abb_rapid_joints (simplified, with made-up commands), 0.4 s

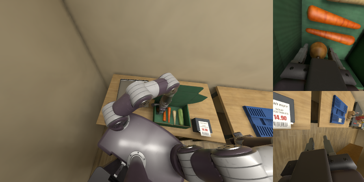R joints 48 10 41 116 -1 -28 -89, 341 -500 256, 45 -49 -75, 50 -56 66, 34. L joints -33 54 33 83 0 10 -35, 370 -15 33, 0 0 -100, -93 -37 0, 70. Torso joints 847. Base. Camera 1 31 887, 44 26 -86, 50 -87 0
T_ROB_R: MoveAbsJ [48.1,10.0,41.1,115.5,-0.7,-28.3,-89.3], v10, fine, tool0;
T_ROB_R: g_MoveTo 34.3;
T_ROB_L: MoveAbsJ [-33.3,53.8,33.1,83.0,0.1,10.2,-34.9], v10, fine, tool0;
T_ROB_L: g_MoveTo 69.8;
Set_torso [846.7];
Set_base [0.0,0.0,0.0];

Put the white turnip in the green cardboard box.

T_ROB_R: MoveAbsJ [48.2,9.9,41.1,115.6,-0.7,-28.3,-89.3], v10, fine, tool0;
T_ROB_L: MoveAbsJ [-33.4,49.8,33.1,85.9,0.1,11.3,-34.7], v40, fine, tool0;
Set_base [0.0,-0.2,0.0];
